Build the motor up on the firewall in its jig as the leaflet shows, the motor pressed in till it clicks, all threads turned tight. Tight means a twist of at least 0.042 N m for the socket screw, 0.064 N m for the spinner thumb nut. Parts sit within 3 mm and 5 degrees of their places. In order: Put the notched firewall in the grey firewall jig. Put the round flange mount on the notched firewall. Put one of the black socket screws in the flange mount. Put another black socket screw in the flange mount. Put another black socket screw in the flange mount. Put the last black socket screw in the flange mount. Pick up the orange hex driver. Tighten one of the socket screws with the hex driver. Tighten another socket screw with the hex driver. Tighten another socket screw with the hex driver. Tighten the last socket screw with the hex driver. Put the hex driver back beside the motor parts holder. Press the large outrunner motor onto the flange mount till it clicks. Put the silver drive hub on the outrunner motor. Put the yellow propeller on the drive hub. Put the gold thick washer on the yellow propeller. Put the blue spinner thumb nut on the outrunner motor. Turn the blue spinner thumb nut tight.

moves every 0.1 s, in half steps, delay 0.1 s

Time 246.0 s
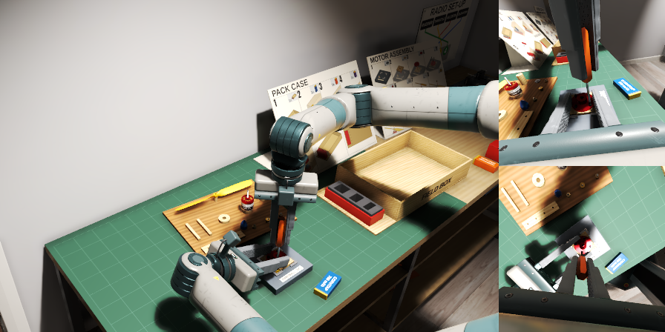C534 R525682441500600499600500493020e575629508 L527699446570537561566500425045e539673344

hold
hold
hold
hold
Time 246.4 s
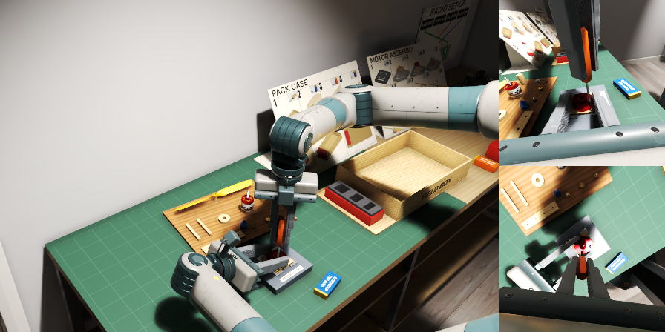C534 R525682441500600499600500493020e575629508 L527699446570537561566500425045e539673344

hold
hold
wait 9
R502502501503486499500
R502502501503472499500
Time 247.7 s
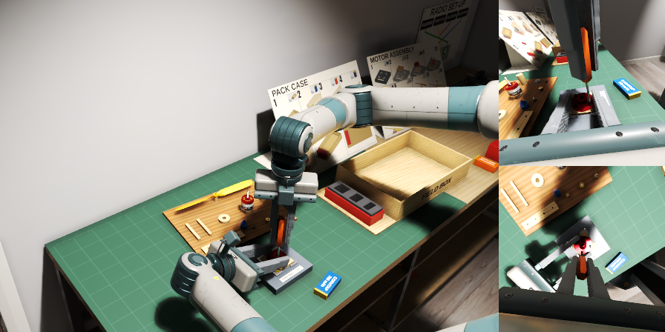C534 R525682441500600499600500493020e575629508 L527699446570537561566500425045e539673344

R502500501503472499500
R503498502503480499500
R503494502
R503490502
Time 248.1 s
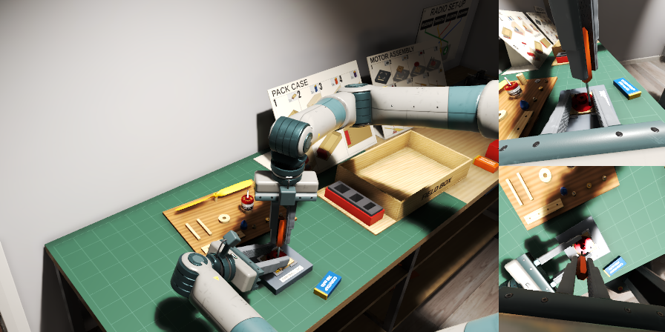C534 R525682441500600499600500505020e575629509 L527699446570537561566500425045e539673344

R503484502
R502478501
R500472500e492476502
R500468500500496500500e493464507
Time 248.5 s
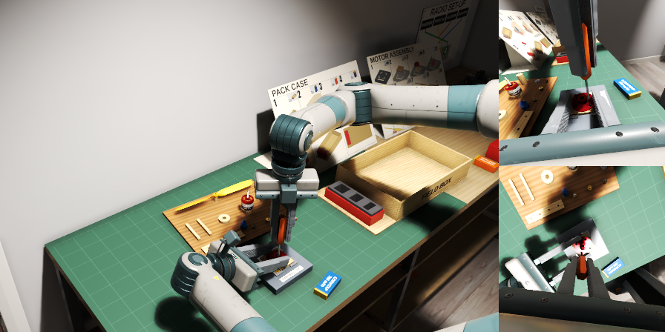C534 R525681441500600500600500506020e574627509 L527699447570537561566500425045e539673344

R502474518500482500500e501452520
R505482537500468500500e515458532
R505492554500456500500e528468540
R506496557498444499500
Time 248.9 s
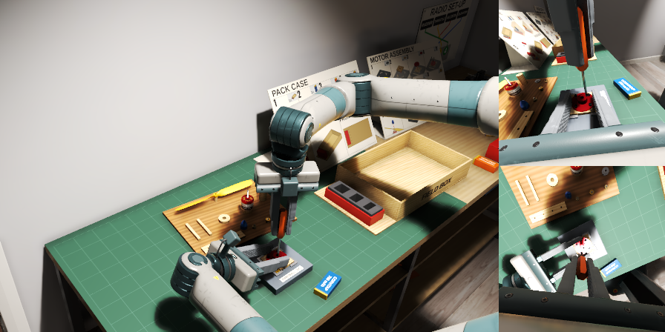C534 R526677444500600501599499516020e576621512 L527699446570537561566500425045e539672344

R505498544497418501500
R502498526499388502500
R502498508499364502500
R502498501500352500500
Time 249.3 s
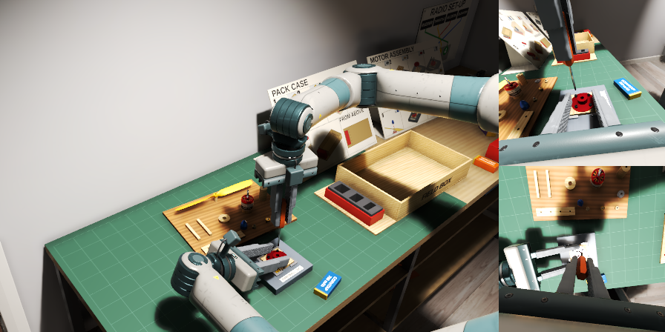C534 R526677451500600499583500556020e579618517 L527699447570537561566500425045e539672344

R501498498500348500500
R501498498500346500500
R501498498499346502500
R501498498499346502500e498478503
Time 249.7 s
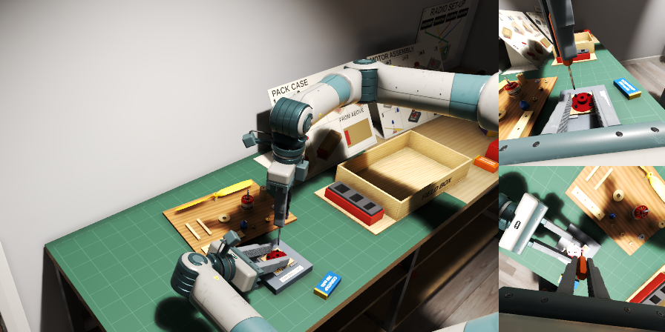C534 R526677451501600500517500599020e579615517 L527699446570537561566500425045e539672344

R501498498499346502500
R501498498499346502500
R501498498500346500500
R503498499500346500500
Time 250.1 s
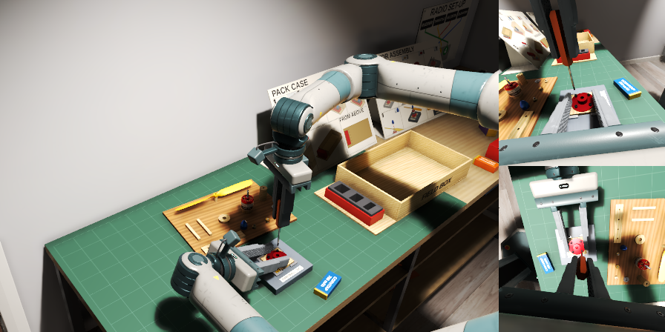C534 R526677451500600500440500580020e579612517 L527699446570537561566500425045e539672344

R501498498500346500500
R501498498498346499500
R502498497498346499500
R501498498500346500500
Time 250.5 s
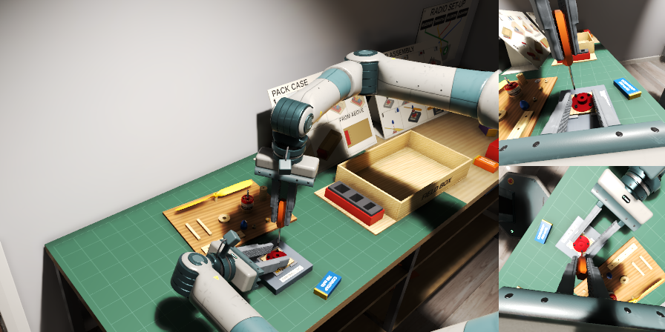C534 R526677451500600500401500512020e578610518 L527699446570537561566500425045e539672344

R501498498499346502500
R501498498499344502500e496482499
R501498498500344500500
R501498498500344500500
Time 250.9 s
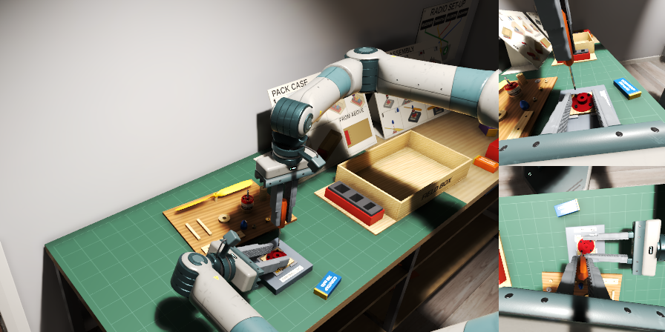C534 R526677451500600500423500436020e578608518 L527699447570537561566500425045e539673344

R501498498500346500500
R501498498500346500500
R501496498499346502500
R501498498499354502500
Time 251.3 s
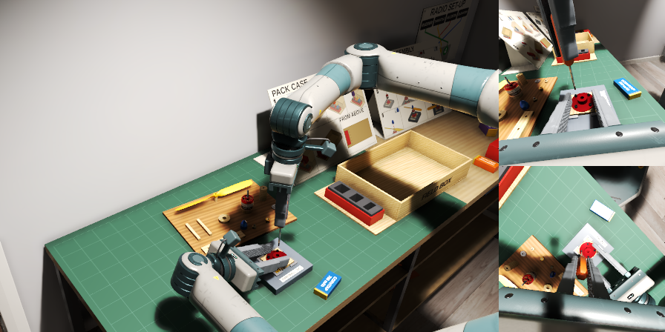C534 R526677451501600500505500400020e578606518 L527699447570537561566500425045e539673344

R503498499500390500500
hold
hold
R501498498
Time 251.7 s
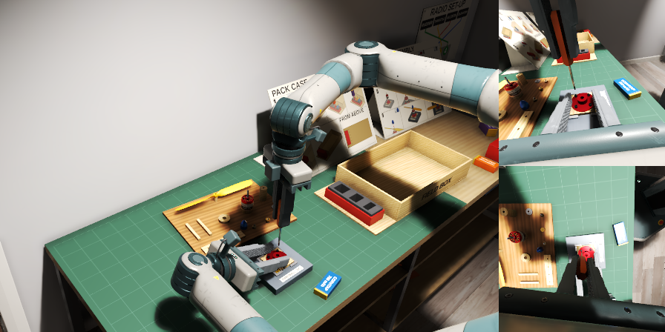C534 R526677451501600500548500413020e578605518 L527699447570537561566500425045e539673344

hold
hold
R502504501
R502510504
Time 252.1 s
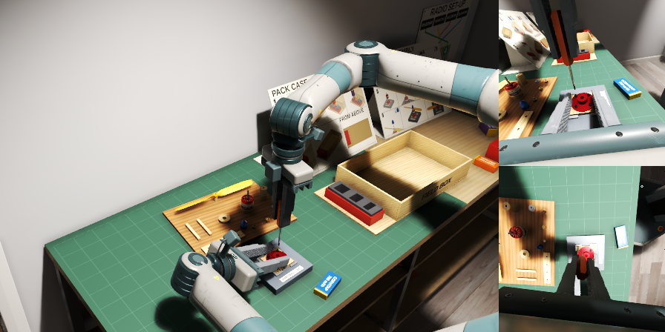C534 R526677451501600500550500414020e577605518 L527699447570537561566500425045e539673344

R502516504500498500500
R502516501
R501516498
R501514498
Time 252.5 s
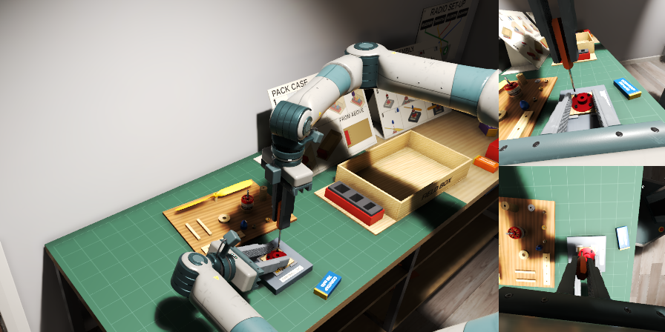C534 R526680452501600500551500414020e578607518 L527699447570537561566500425045e539673344

R501512498
R501510498
hold
R501506498
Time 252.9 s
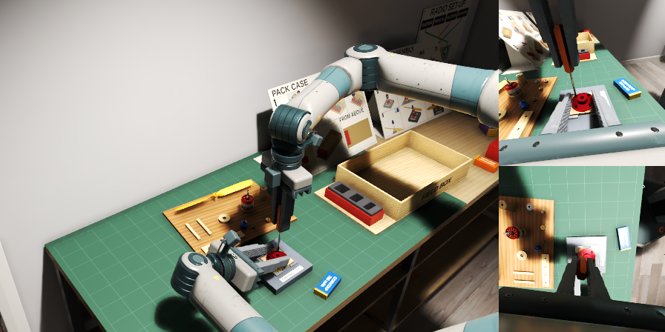C534 R526681452501600500551500414020e578607518 L527699446570537561566500425045e539673344

R499508497
R499508497500508500500
R499508497500544500500e500502500
R499508497499584502500
R499508497501618503500
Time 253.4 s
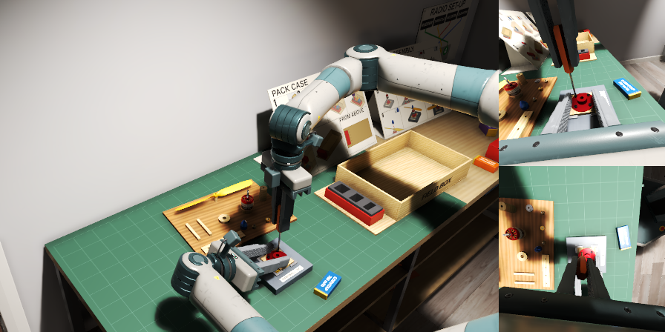C534 R526681452501600500542500409020e578607518 L527699446570537561566500425045e539672344

R499508497501636503500
R498508499502644501500
R498508499502646501500
R500506500502648501500
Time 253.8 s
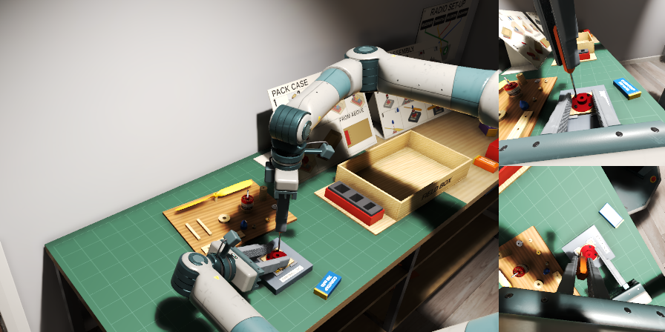C534 R526681451502600500466500406020e578610517 L527699446570537561566500425045e539672345

R500506500501648503500
R500506500501648503500
R500506500502646501500
R500506500502646501500e501518496
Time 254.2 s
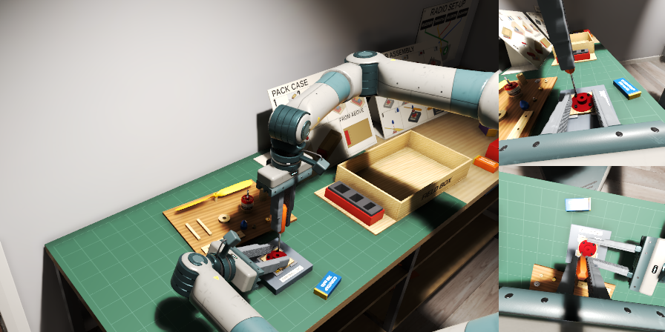C534 R526681451501600499415500448020e579613517 L527699446570537561566500425045e539672345

R500506500502640501500
R502506501502606501500
hold
hold
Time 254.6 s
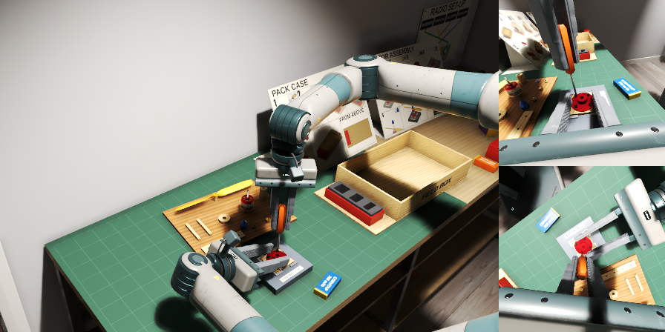C534 R526681451501600499401501512020e579614517 L527699446570537561566500425045e539672345

hold
hold
hold
hold
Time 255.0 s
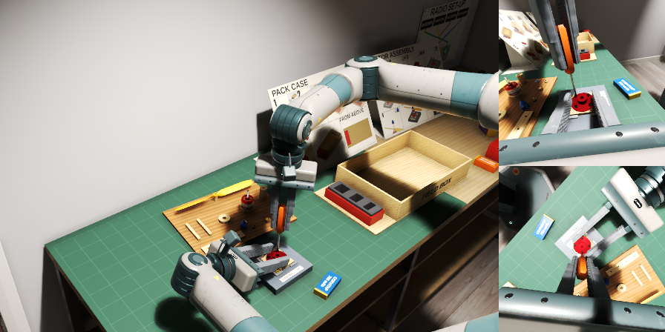C534 R526681451500600499402500519020e579615518 L527699446570537561566500425045e539672345

R502506501503486499500
R502506501503472499500
R502504501503472499500
R502500501
R502494501
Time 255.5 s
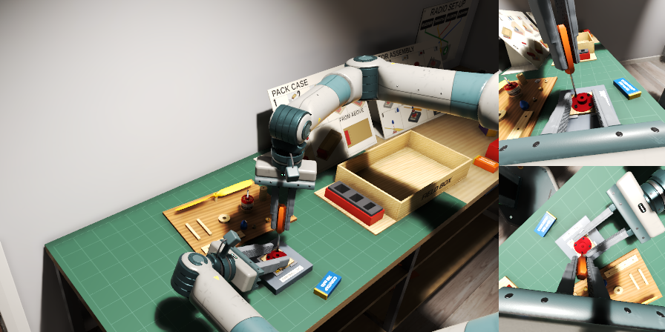C534 R526681451501600499400501508020e579614517 L527699446570537561566500425045e539672345

R502488501502496501500
R500476500
R501468498500496500500
R504474498500484500500
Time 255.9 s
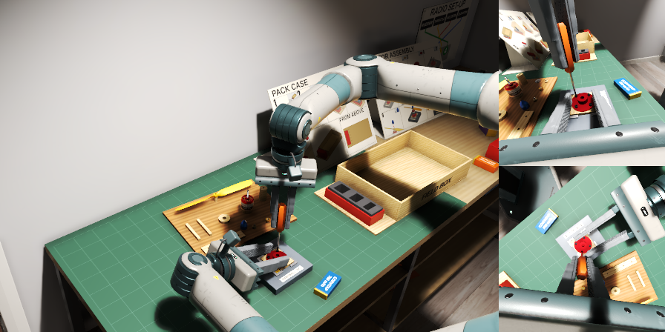C534 R526679452500600500400500506020e579613518 L527699447570537561566500425045e539672344

R507484497500464500500
R507492497500426500500
R506496499500390500500
R504498498500364500500
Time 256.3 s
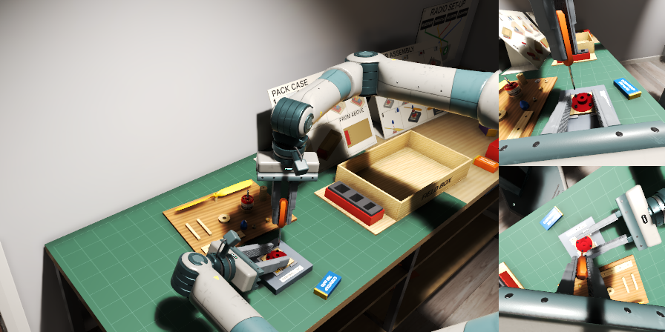C534 R526677451500600500401500484020e579611518 L527699447570537561566500425045e539672344

R501498498500352500500
R501498498500348500500
R501498498500346500500
R501498498500344500500e496482499
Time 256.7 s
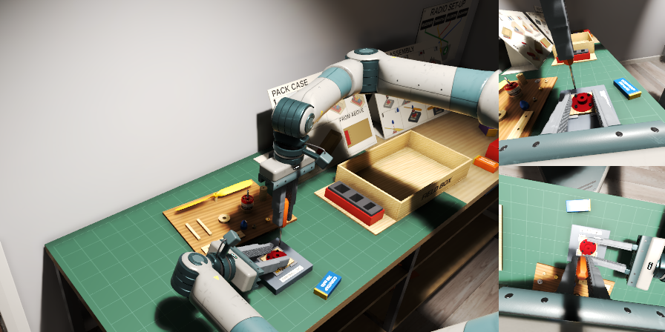C534 R527677451500600500440500420020e579609518 L527699447570537561566500425045e539672344

R501498498500344500500
R501498498500344500500
R501498498498352499500
R501498498500390500500
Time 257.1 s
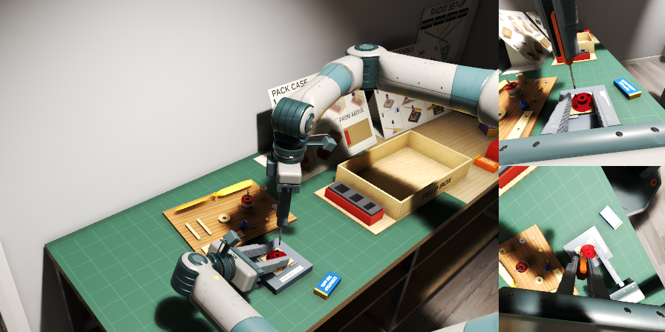C534 R527677451500600500528500404020e578607518 L527699447570537561566500425045e539672344

hold
R501498498500472500500
hold
R501498498500496500500
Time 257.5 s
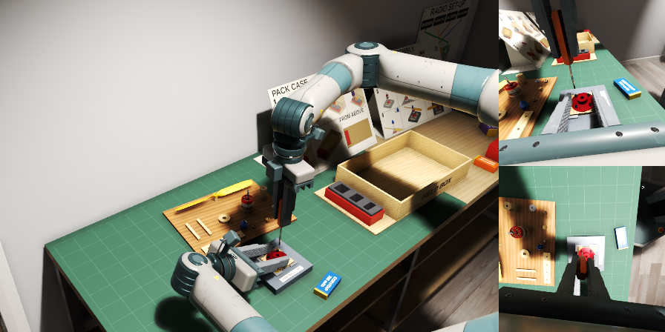C534 R527677451500600500553500415020e578606518 L527699447570537561566500425045e539672344

hold
hold
R500504500
R499510502
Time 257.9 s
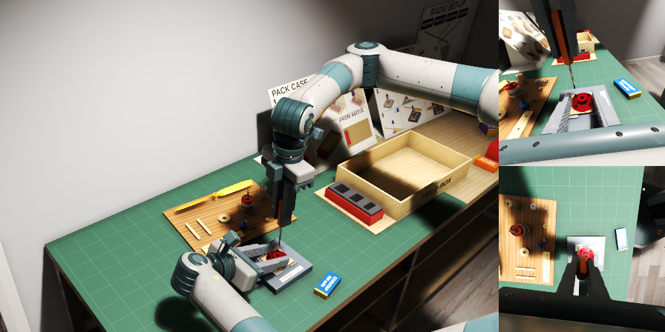C534 R526677451500600500554500416020e578606518 L527699447570537561566500425045e539672344

R499516502
R500518500
R501516498
R501514498
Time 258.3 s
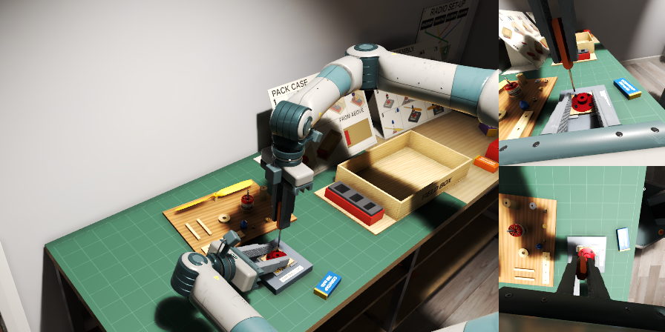C534 R526680452501600500554500416020e578608518 L527699447570537561566500425045e539672344

R501512498
R501510498
R501508498
R501506498
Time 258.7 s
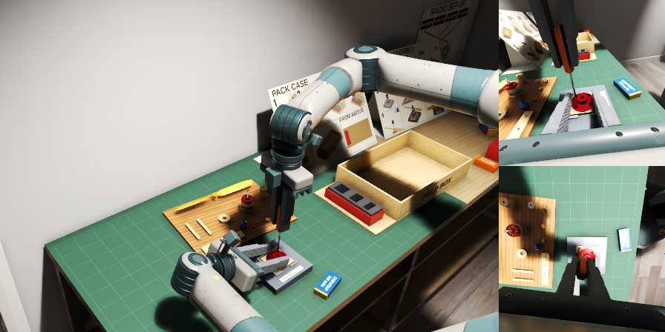C534 R526681452500600500554500416020e578608518 L527699446570537561566500425045e539672344

hold
R499506497500506500500
R499506497500542500500
R499506497500584500500
R499506497499620502500
